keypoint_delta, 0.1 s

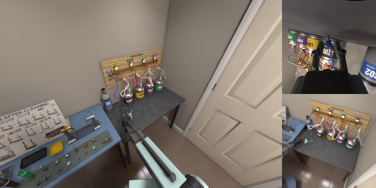R -131 831 715, 4 45 89, -96 26 -9, 36. Head -4 38. Camera 865, 0 62 79, 100 0 0

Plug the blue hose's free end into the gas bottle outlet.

R500502504 E499500
